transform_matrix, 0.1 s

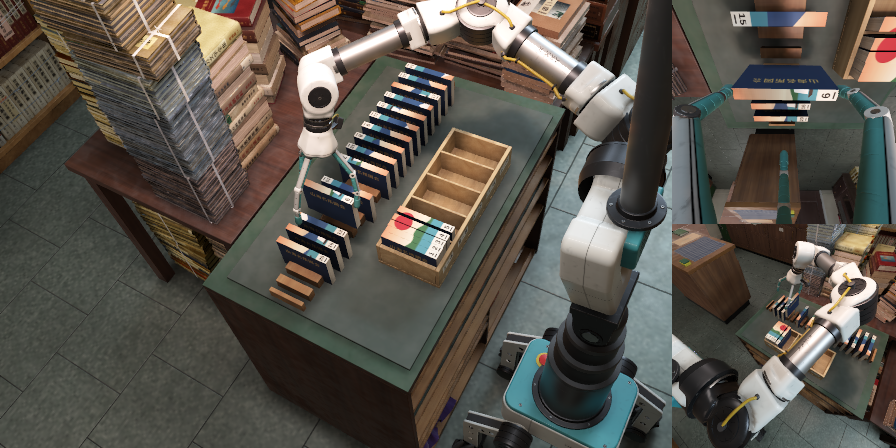R 646 61 202, 1 30 -95, -87 48 14, 153, tips 0 -86 200, 75 46 200, -64 37 203. Base. Camera -18 717 1397, 40 -42 -81, -84 -52 -15
matrix: -0.497 -0.867 0.006 0.646 -0.827 0.476 0.298 0.061 -0.262 0.143 -0.954 0.202; gripper: 0.153; thumb: 0.000 -0.086 0.200; index: 0.075 0.046 0.200; middle: -0.064 0.037 0.203
base: 0.000 0.000 0.000

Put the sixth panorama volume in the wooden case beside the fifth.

matrix: -0.497 -0.868 0.002 0.600 -0.829 0.475 0.295 0.039 -0.257 0.145 -0.955 0.242; gripper: 0.138; thumb: 0.000 -0.078 0.202; index: 0.066 0.034 0.202; middle: -0.065 0.038 0.203
